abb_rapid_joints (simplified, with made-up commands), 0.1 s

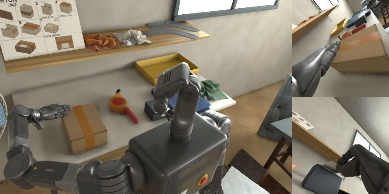R joints -17 -2 27 99 163 -43 -153, 399 -373 890, 98 -16 -11, 11 -1 99, 0, tips 14 42 124, 21 51 126, 4 54 125, -12 47 121, -27 49 109. L joints 67 38 -61 57 117 -64 -69, 602 196 924, 10 -29 -95, -30 90 -31, 30, tips 56 -104 74, 27 -143 97, 4 -153 102, -17 -142 101, -40 -123 85. Torso joints 309. Base. Camera -330 449 1805, 60 -53 -60, -60 -79 10
T_ROB_R: MoveAbsJ [-16.7,-2.4,26.9,98.9,163.2,-43.1,-153.4], v10, fine, tool0;
T_ROB_R: g_MoveTo 0.0;
T_ROB_R: Set_thumb [14.3,41.9,124.1];
T_ROB_R: Set_index [20.7,50.9,125.8];
T_ROB_R: Set_middle [4.5,54.1,124.8];
T_ROB_R: Set_ring [-11.7,47.4,120.6];
T_ROB_R: Set_little [-27.3,48.9,109.2];
T_ROB_L: MoveAbsJ [66.9,37.7,-60.8,57.2,116.6,-63.8,-69.2], v10, fine, tool0;
T_ROB_L: g_MoveTo 29.5;
T_ROB_L: Set_thumb [55.5,-103.8,74.4];
T_ROB_L: Set_index [26.8,-143.3,97.2];
T_ROB_L: Set_middle [4.2,-153.4,102.2];
T_ROB_L: Set_ring [-17.4,-141.8,101.5];
T_ROB_L: Set_little [-39.9,-122.8,85.5];
Set_torso [309.0];
Set_base [0.0,0.0,0.0];

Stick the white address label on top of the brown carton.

T_ROB_R: MoveAbsJ [-17.9,-2.6,27.0,102.2,162.7,-41.1,-152.2], v150, fine, tool0;
T_ROB_R: Set_thumb [17.4,60.1,116.9];
T_ROB_R: Set_index [20.0,38.3,121.1];
T_ROB_R: Set_middle [4.7,49.4,122.6];
T_ROB_R: Set_ring [-12.1,47.4,121.4];
T_ROB_R: Set_little [-27.4,48.8,109.2];
T_ROB_L: Set_thumb [54.9,-104.2,74.6];
T_ROB_L: Set_index [26.7,-142.5,98.0];
T_ROB_L: Set_middle [4.1,-153.3,102.3];
T_ROB_L: Set_ring [-18.1,-145.0,97.4];
T_ROB_L: Set_little [-39.9,-122.7,85.6];
Set_base [-0.2,0.0,0.0];
